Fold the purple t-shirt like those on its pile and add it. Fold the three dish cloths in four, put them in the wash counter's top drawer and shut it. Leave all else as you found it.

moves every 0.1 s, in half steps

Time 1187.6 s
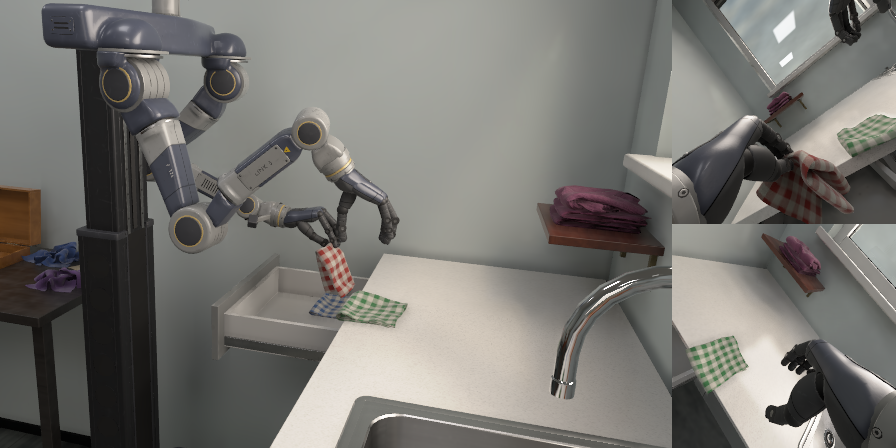C515 R517578530500600500598500519065t515507624i521587626m504586625r488587622l472589609e436578531 L502606607568571482431571517000t514461625i522447626m505446627r487453622l473451610e379569648

L497524499501500502500
L497526499502500504500
L500528500
L500528500501500502500
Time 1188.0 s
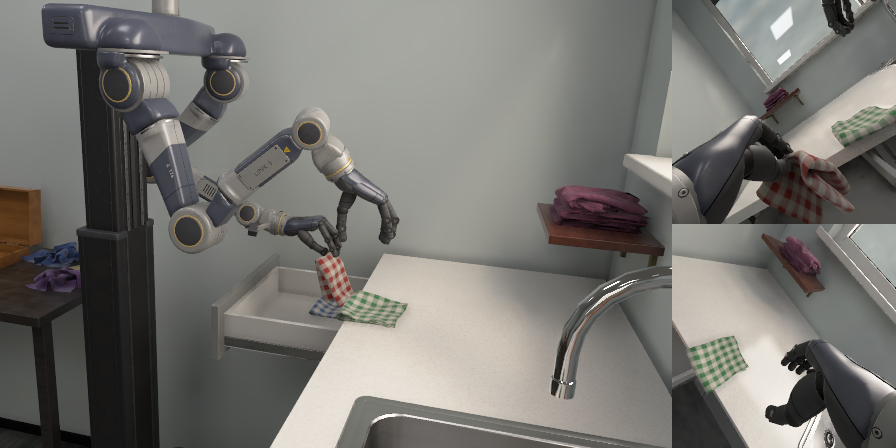C515 R517578530500600500598500519065t515507624i521587626m504586625r488587622l472589609e436578531 L502612606567572483430569518000t514461625i522447626m505446627r487453622l473451610e381570648

L498528501500500504500
L498528501500500504500
L498528501
L498526501502500504500
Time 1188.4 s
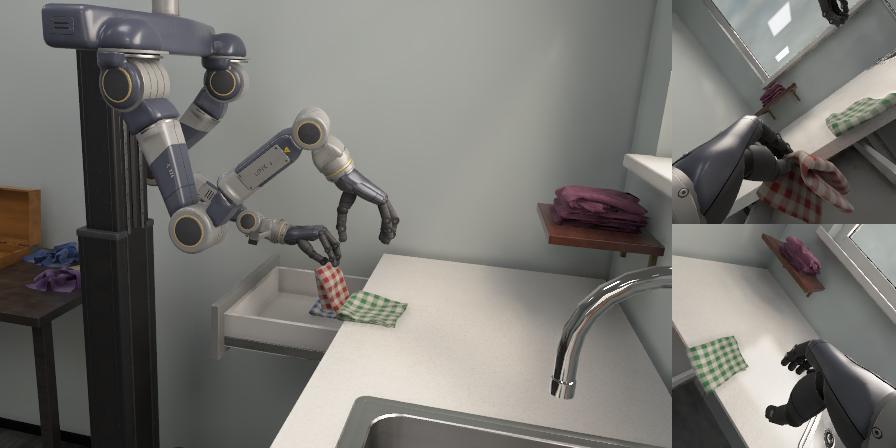C515 R517578530500600500598500519065t515507624i521587626m504586625r488587622l472589609e436578531 L502619606565574483428568518000t514461625i522447626m505446627r487453622l473451610e383571648

L502526499
L505524497500500504500
L511524495501500506500
L517524494503500505500
